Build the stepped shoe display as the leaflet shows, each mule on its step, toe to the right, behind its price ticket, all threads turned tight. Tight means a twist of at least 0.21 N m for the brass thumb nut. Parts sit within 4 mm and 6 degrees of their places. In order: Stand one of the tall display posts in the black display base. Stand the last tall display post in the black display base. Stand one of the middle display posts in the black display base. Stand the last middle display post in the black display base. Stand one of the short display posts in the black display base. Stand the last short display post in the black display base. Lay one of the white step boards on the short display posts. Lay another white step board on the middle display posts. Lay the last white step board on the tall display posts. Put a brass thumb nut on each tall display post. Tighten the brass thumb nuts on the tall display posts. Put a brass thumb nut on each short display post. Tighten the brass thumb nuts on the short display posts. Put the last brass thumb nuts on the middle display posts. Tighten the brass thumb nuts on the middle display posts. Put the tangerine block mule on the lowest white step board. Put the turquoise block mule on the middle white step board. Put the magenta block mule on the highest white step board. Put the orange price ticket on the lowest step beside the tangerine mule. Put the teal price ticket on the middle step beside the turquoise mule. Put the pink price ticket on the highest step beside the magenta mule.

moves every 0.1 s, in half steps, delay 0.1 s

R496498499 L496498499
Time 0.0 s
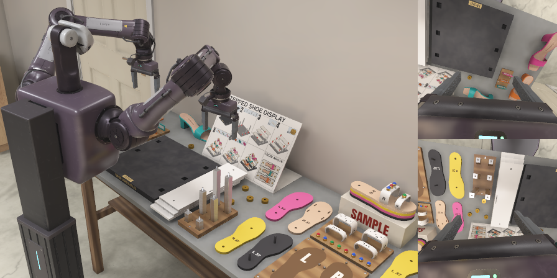C527 R516688627500600500418500557110e495606554 L439689722500600500418500557110e370609691

R496496499 L496496499
R498488500e501488506 L496488499e506492501
R498476500e503476507 L496476499e506478501
R496464499e503464507 L496466499e506468501
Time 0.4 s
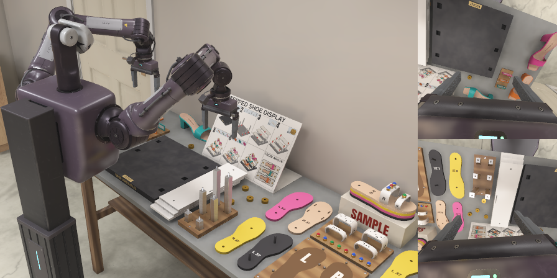C527 R516687627500600500418500557110e495606554 L439687722500600500418500557110e370608691

R496456497e501458506 L496458497e506462501
R496448497e499454506 L496450497e506458499
R496446499e497452508 L496446499e507456497
R496454499e499456508 L498454500e508460499
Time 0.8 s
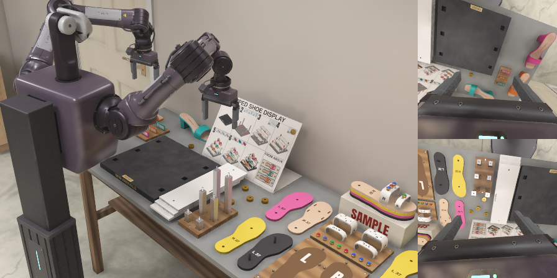C527 R516677627500600500418500557110e494597554 L439677722500600500418500557110e370599691

R496458499e501458506 L498460500e508462501
R496458499e503458507 L496460499e506462501
R498458500e501458506 L496458499e504460501
R496456497e501458506 L496458499e506460499
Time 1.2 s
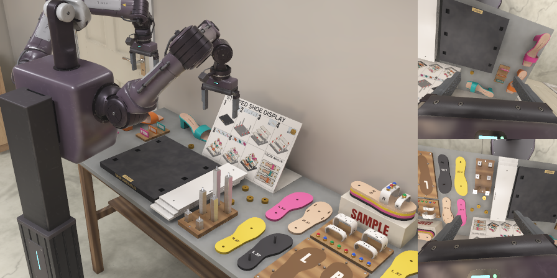C527 R516667627500600500418500557110e494587554 L440667722500600500418500557110e370590690

R496456497e501458506 L496456499e506462499
R496460499e503458509 L496460499e506464501
R496460499e503458509 L496462497e506462501
R496458499e503458509 L496460499e506462501
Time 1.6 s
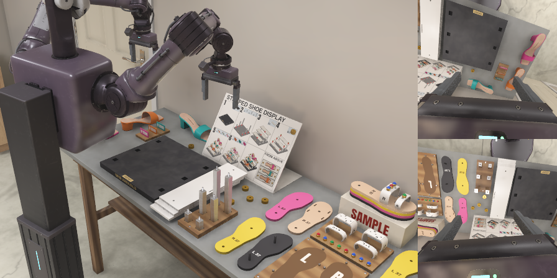C527 R516658627500600500418500557110e494578554 L440658722500600500418500557110e370581690

R496456499e501458506 L496456499e506462501
R496458499e501458506 L496458499e506462501
R496458499e501458508 L496458499e506462501
R496458499e501458508 L496460499e506462501
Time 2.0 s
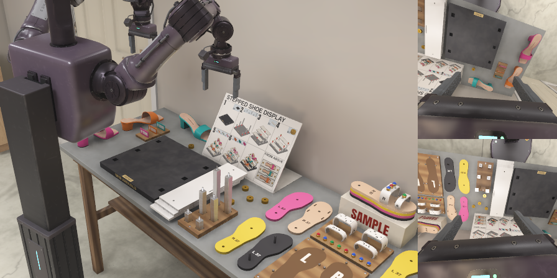C527 R516649627500600500418500557110e494569554 L440649722500600500418500557110e370572690

R496458499e503458509 L496460499e506462501
R498462500e505460507 L496464497e506462503
R496472497e507464507 L496472497e505466505
R496482497e505476507 L496482499e506480503
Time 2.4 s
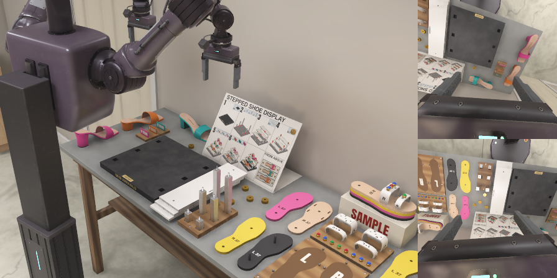C527 R516640627500600500418500557110e494560554 L440641722500600500418500557110e370563691

hold
hold
hold
hold
hold
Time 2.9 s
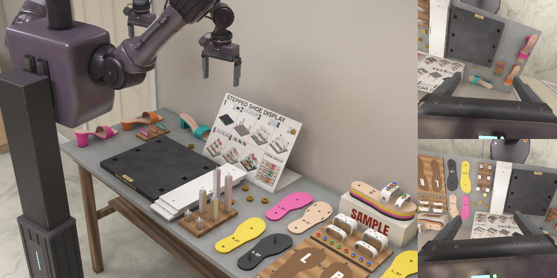C527 R516639627500600500418500557110e495557554 L440640722500600500418500557110e370560691

B500501500
B501506497
B503514491
B505524485
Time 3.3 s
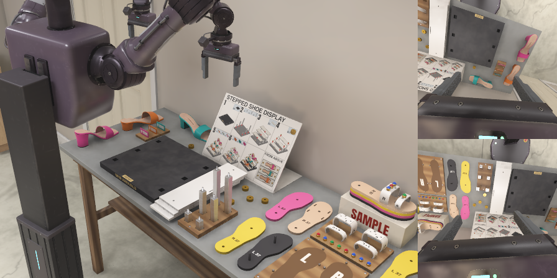C527 R515639627500600500418500557110e494557554 L440639723499600500418500557110e369560692

B507534480
B509542475
B511549471
B512554468
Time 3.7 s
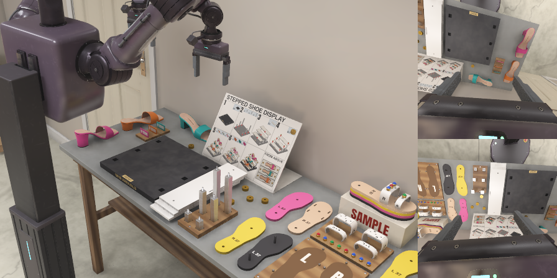C527 R506639631500600500422500563110e482557559 L437639731500600500422500563110e365560703

B513558465
B514560463
B514561463
B514561463
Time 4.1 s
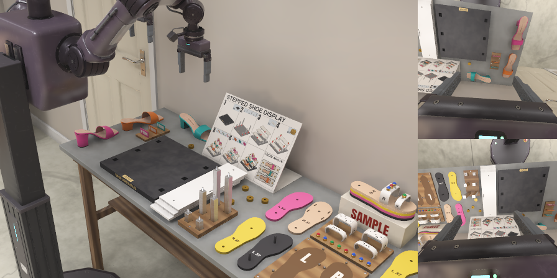C527 R492639638500600500429500571110e461557569 L434639745500600500429500571110e360560724

B513559465
B513555467
B511550470
B510544473
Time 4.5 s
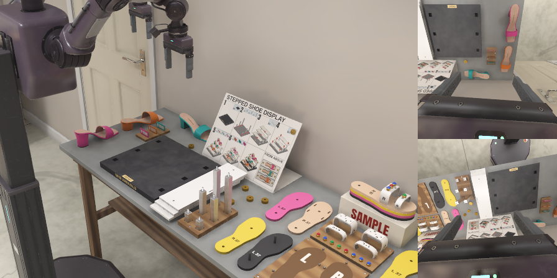C527 R479639647500600500437500578110e440557581 L433639760500600500437500578110e357560747

B508537477
B506528483
B503519488
B502509494
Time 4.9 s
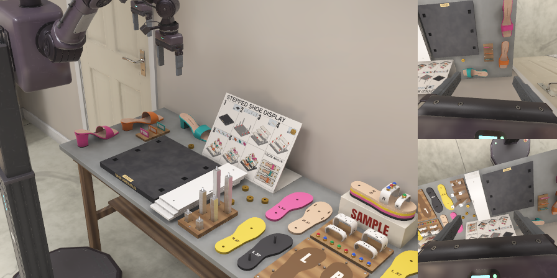C527 R471639653500600500442500582110e428557590 L433640769500600500442500582110e357560762

hold
hold
hold
hold
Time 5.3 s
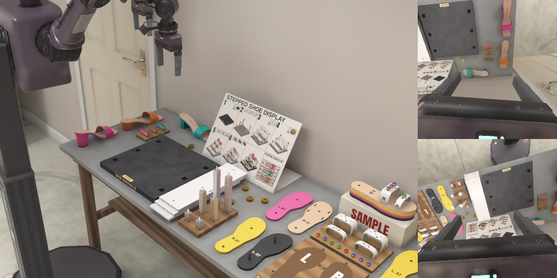C527 R471639652500600500443500582110e426557591 L434639768500600500443500582110e357560763

hold
hold
hold
hold
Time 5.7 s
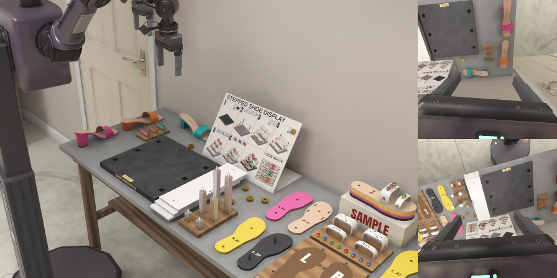C527 R471639652500600500443500582110e426557591 L433639769500600500443500582110e357560764

hold
hold
hold
R500498498
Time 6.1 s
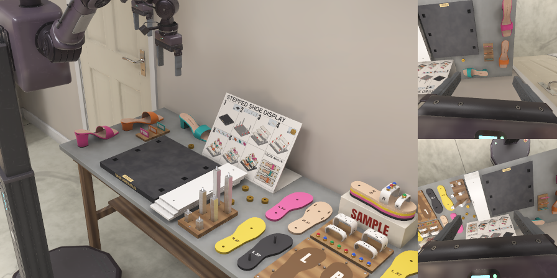C527 R471639652500600500443500582110e426557591 L434639768500600500443500582110e357560764

R506496491502500498500
R511494484505500497500
R519494475507500497500
R524494468509500497500
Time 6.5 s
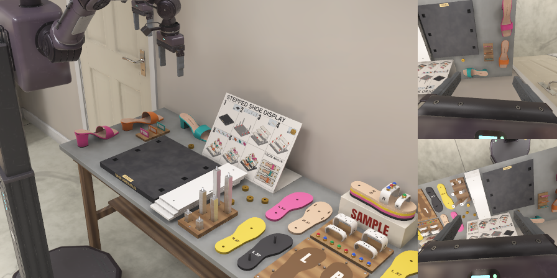C527 R474639650501600503443498582110e425558589 L434639768500600500443500582110e357560763

R529496461511498496500e490514474
R532498455511498494500
R533502449513498494500
R534508445513496494500
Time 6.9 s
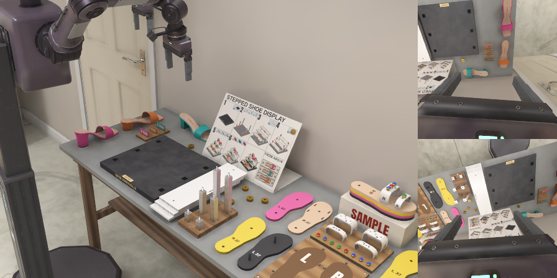C527 R482638640504599511442493581110e423562582 L434639768500600500443500582110e357560763

R533516441513494494500
R531524439513492494500
R529534440513490494500e496548463
R525544441513490494500e500558464
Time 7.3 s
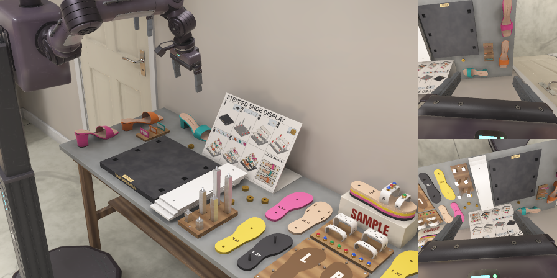C527 R490643627506597523437486577110e420571573 L434639768500600500443500582110e357560764

R520556447513486494500e504562468
R516566456511482494500e508564475
R512576466509480494500e516568480
R508584477507476495500e521572485
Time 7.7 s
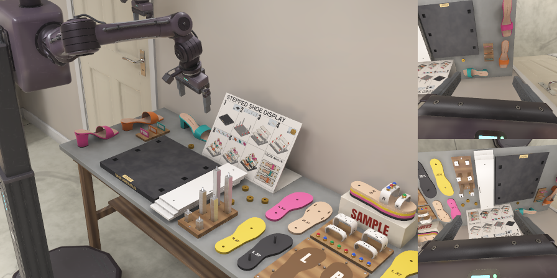C527 R495657616507594533428482567110e420584565 L434639768500600500443500582110e357560764

R506588491507472495500e527572495
R502592502505468495500e530570501
R500590512503464492500e533564508
R498588522501460492500e542562518
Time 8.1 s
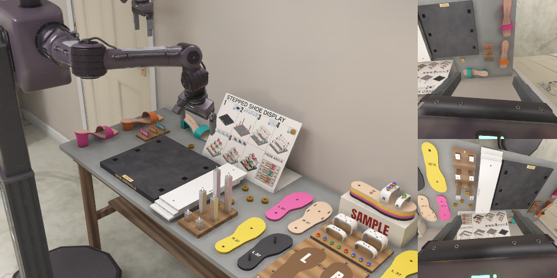C527 R497677615502592539414481548110e424599563 L434639768500600500443500582110e357560764

R497584528497458491500e544556524
R498576532495456491500
R500570533494454491500
R503560531492452488500e548532539 Le511502496
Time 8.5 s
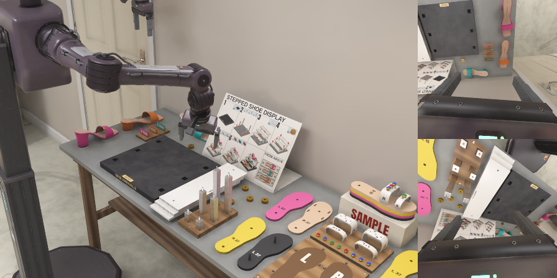C527 R498695621494593537402487517110e433610568 L434639768500600500443500582110e357560764

R505550527492452488500e548518541
R514542525488448486500e550510548
R517534517486452485500e545506547
R518522511486456487500e539500545
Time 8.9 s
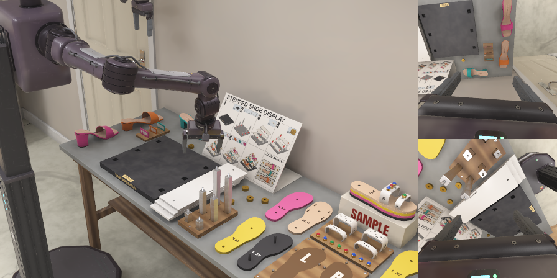C527 R500706627490596528402496481110e442615576 L434639768500600500443500582110e357560764

R519514505484458487500e535496543
R524506500484462487500e531494540
R525500496486466489500e528488539
R525494494486470489500e528486535
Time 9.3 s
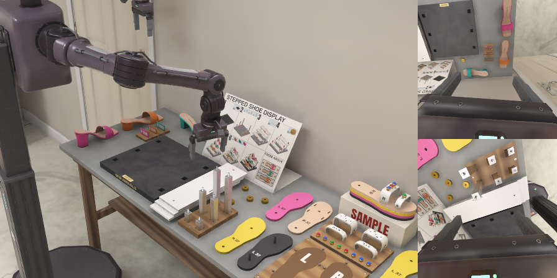C527 R506710628493599514412501452110e448614584 L434640768500600500443500582110e357560764

R526490492488472490500e521486532
R522490492487478492500e521490528
R518490493489482494500e517492527
R513490494493486495500e511492520
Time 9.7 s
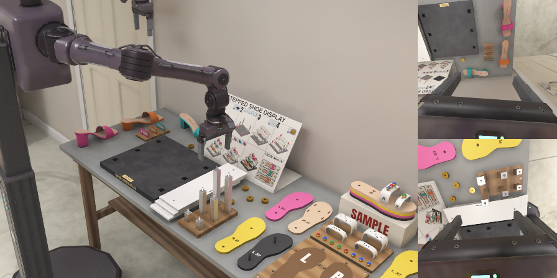C527 R512708626498600503424500436110e452611590 L434640768500600500443500582110e357560764

R509490495495492495500
R502494498496496497500
R498496500498498500500
hold
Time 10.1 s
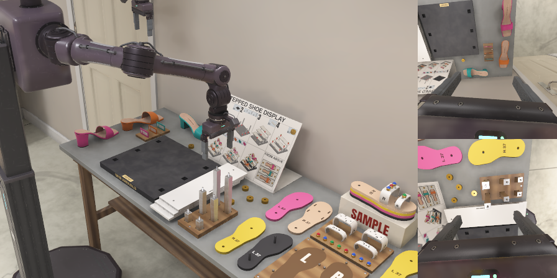C527 R514707625500600500428500431110e453610592 L434639768500600500443500582110e357560764

hold
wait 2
R494496501
R492496501
hold
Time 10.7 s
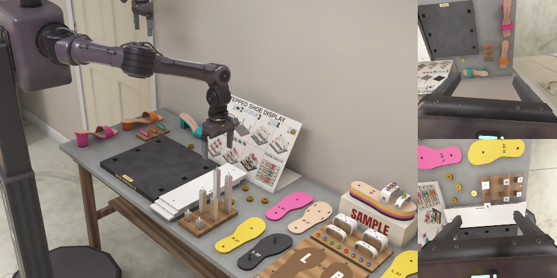C527 R514707625500600500428500431110e453610592 L434639768500600500443500582110e357560764

hold
hold
R496524501500500500460 L486520508
R496548501500500500460 L475542516
R494554501500500500460 L465564524
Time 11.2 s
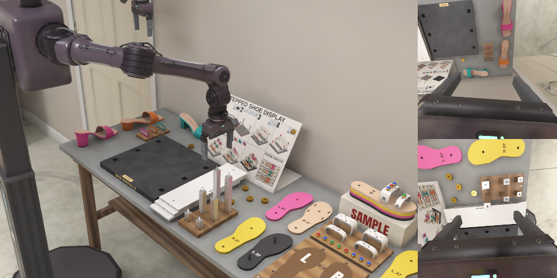C527 R514709625500600500428500431110e453610592 L433641769500600500443500582110e356561765

R493544503 L460576529
R494526501500500498460 L456582531e483546552
R496506499500500498460 L454580528
R496498499500500500473 L454582528e481556547
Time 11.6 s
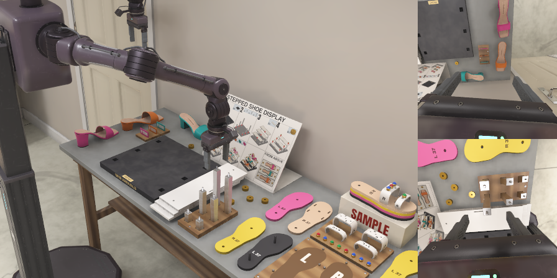C527 R514719626500600500428500431071e455614595 L425657775500600500443500582110e351568775

R496498499500500500500 L456582529e480560543
L458582531e481562539
L458582531e480558535
L456582529e480562531
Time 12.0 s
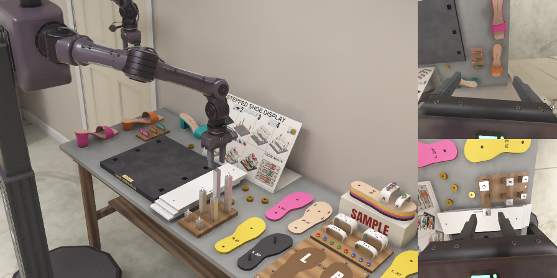C527 R514719625500600500428500431044e455614595 L416675781500600500443500582110e345581785

L456582529500500498500e477566528
L458580529e475564524
L459574527e483548515
L468558523e490532508
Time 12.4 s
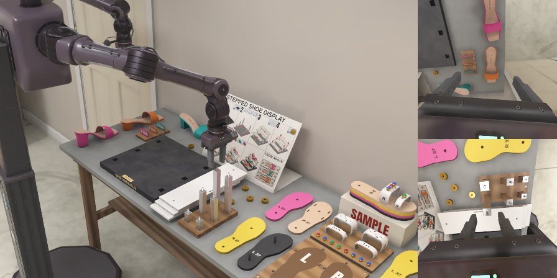C527 R514719625500600500428500431044e455614595 L407694787500600500443500582110e339594791

L477540514e495526505
L486520508e497520504
hold
L498498500
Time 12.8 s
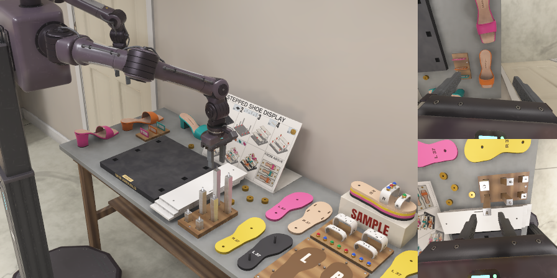C527 R514719625500600500428500431044e455614595 L402704791500600500443500582110e336600793

hold
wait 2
L496498499
L494498501
hold
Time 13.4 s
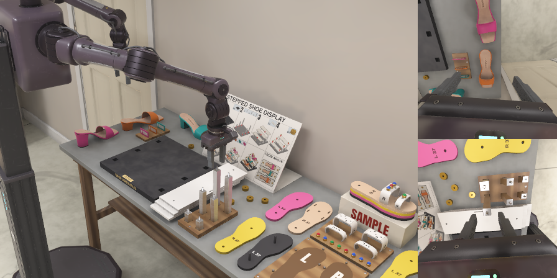C527 R514719625500600500428500431044e455614595 L402704791500600500443500582110e335600793

hold
hold
R498516500
R498536500
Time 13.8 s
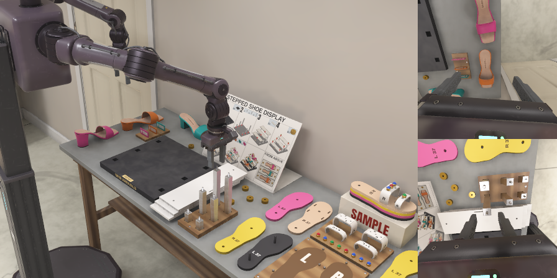C527 R514719625500600500428500431044e455614595 L402703791500600500443500582110e335600793

R498548500
R498552500
R498546498
R496534499
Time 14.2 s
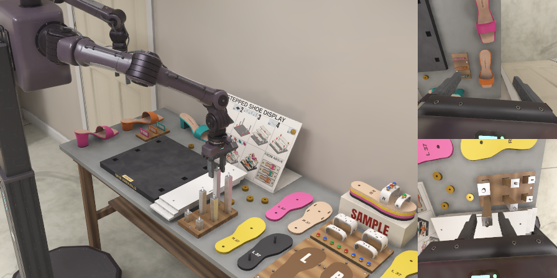C527 R514731625500600500428500431044e456619599 L402704791500600500443500582110e335600793

R496516499
hold
hold
R498496500500498500460
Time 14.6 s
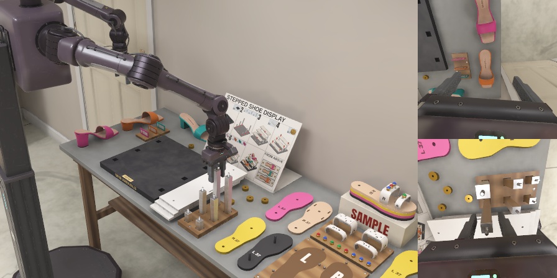C527 R514734625500600500428500431044e456621601 L402703791500600500443500582110e335600793

R498498502500498500460
R496498501498500500460
R496498499
R496496499500500498460
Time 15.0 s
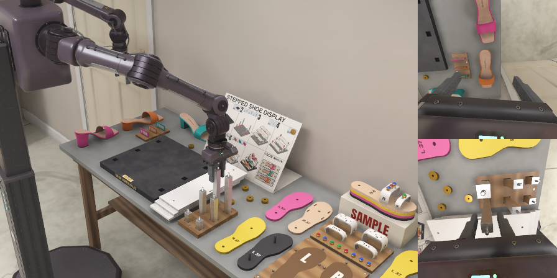C527 R514734625500600499428500430033e457621601 L402704791500600500443500582110e335600793

R496498499
hold
hold
R498494502
R498472502
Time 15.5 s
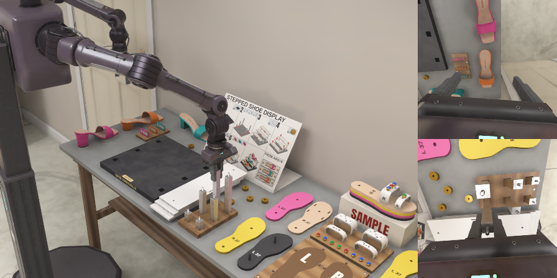C527 R514734625501600500428500430019e456621600 L402703791500600500443500582110e335600793

R495448503
R485436516
R476438534502500500500
R463458558504500501500e500480498
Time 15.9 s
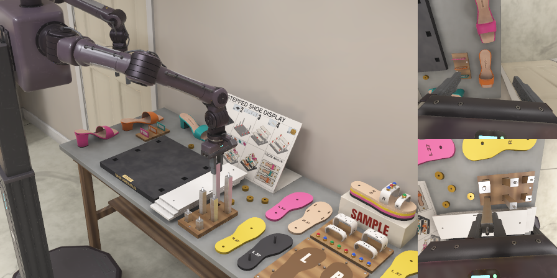C527 R513725627501600500428501430019e455617596 L402704791500600500443500582110e335600793

R452480577504500501500e505488509
R448492586504500501500
R445494592506500501500
R441496593506500501500
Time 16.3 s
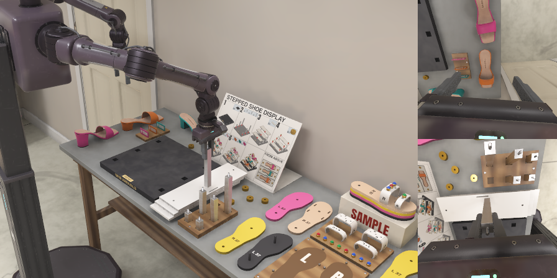C527 R504720642501600503428503430019e455614596 L402703791500600500443500582110e335600793

R443496593506500499500
R443496591506500499500
R443496591506500501500e517504544
R443494593506500501500e518502550
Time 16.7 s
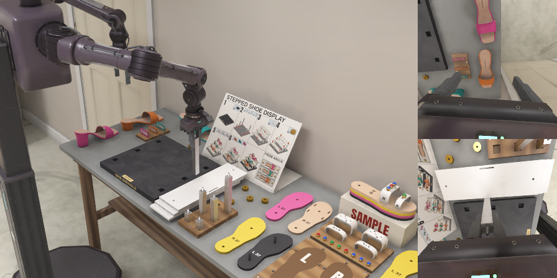C527 R492719662501600507428505431019e457615600 L402704791500600500443500582110e335600793

R445494594506500499500e515506551
R443496591506500499500e514512557
R443498589506498501500e513512563
R443496589506498501500e511514565
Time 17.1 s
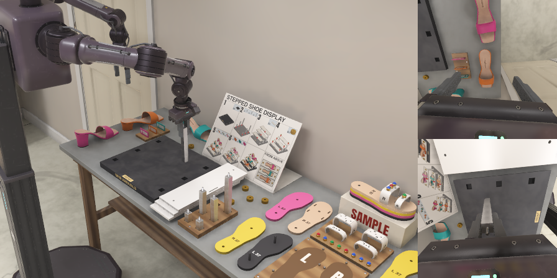C527 R479719683501599511428508431019e460617611 L402703791500600500443500582110e335600793

R445494592506500499500e508512568
R445496590506500499500e505512574
R445496592506500501500
R443496589506500501500
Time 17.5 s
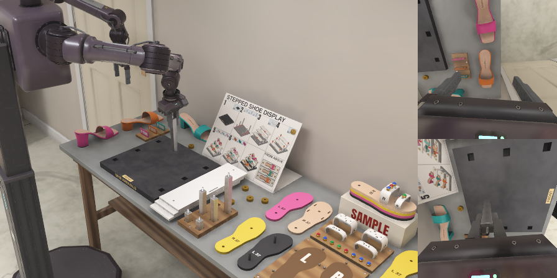C527 R467718703501599515429511431019e462619625 L402704791500600500443500582110e335600793

R443496589506500499500
R445494590506500499500
R446498586506500499500e483510582
R451510579
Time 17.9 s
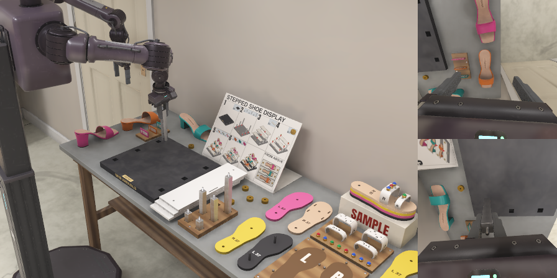C527 R455718724500598519428514431019e460622641 L402704791500600500443500582110e335600793

R460524564504500499500
R475536538504500501500
R490540512
R498526498
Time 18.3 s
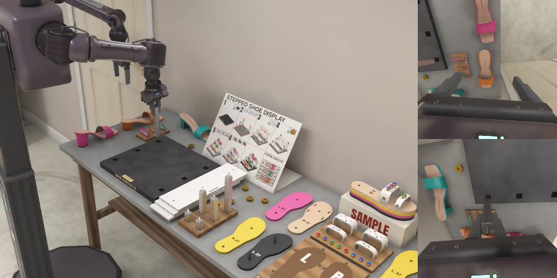C527 R446723738500598522429515432019e455627654 L402704792500600500443500582110e335600793

hold
L499498496
hold
hold
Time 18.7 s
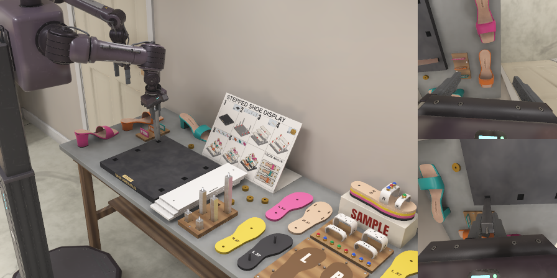C527 R446727738500597522428516432019e455629655 L402704791500600500443500582110e335600793

hold
R501498496
R503498494
hold
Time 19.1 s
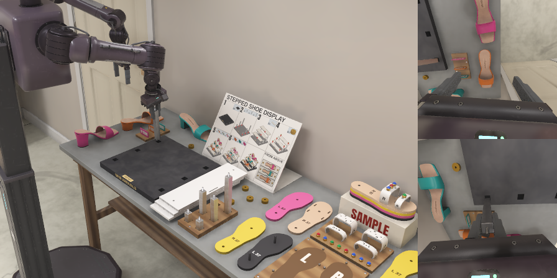C527 R446727739500598522429516432019e455629655 L402704791500600500443500582110e335600793

hold
hold
R501506496
R501514496
